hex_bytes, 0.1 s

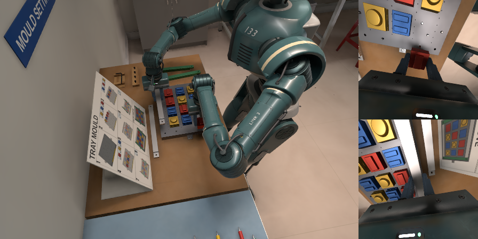R -143 752 779, -1 100 0, -99 -1 -17, 22. L 47 751 624, 0 100 0, 99 0 14, 42. Base. Camera 832, -5 76 65, 100 6 0

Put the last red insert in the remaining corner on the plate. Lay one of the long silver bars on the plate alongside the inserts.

8577EB8448027F680DFEF8DF80D8187F17FD7EAB5F800800800
